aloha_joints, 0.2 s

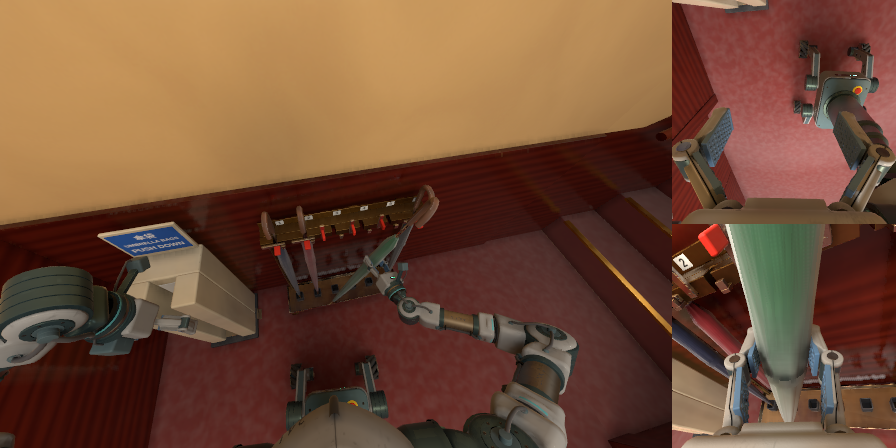R joints 57 59 -85 121 -37 -47 -58, 552 -178 680, 92 31 -23, 22 -91 -35, 42. L joints 123 78 -68 133 -58 115 -117, 318 322 958, 0 0 -100, 0 -100 0, 96. Torso joints 166. Base. Head -6 56. Camera 216 -7 1447, 55 -5 -83, -10 -100 0
[2.140, 1.355, -1.189, 2.324, -1.018, 2.002, -2.036, 1.00, 0.998, 1.031, -1.478, 2.119, -0.652, -0.824, -1.019, 0.44, 0.166, 0.000, 0.000, 0.000, -0.098, 0.980]

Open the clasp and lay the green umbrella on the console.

[2.139, 1.356, -1.189, 2.325, -1.018, 2.001, -2.036, 1.00, 1.001, 1.020, -1.438, 2.177, -0.534, -0.931, -0.990, 0.34, 0.166, 0.000, 0.000, 0.000, -0.099, 0.980]
